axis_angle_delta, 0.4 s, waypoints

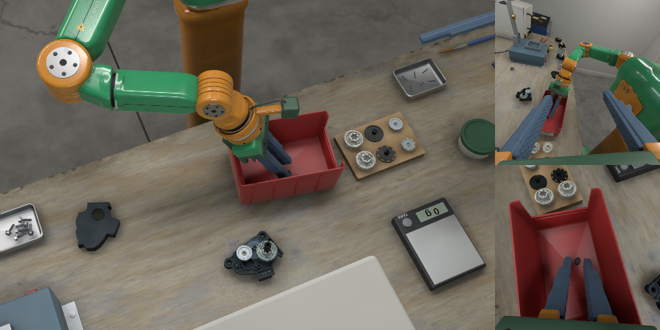R 375 -58 930, 22 44 -87, 89 -46 -1, 18. L 358 118 1235, -23 -91 -36, -92 9 37, 80. Camera 801 -346 1896, -41 21 -88, 40 92 4

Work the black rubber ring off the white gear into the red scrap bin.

right position: 0.0 -0.1 1.5; rotation: -0.47 -0.30 -0.83 0.1
left position: 0.0 0.0 0.0
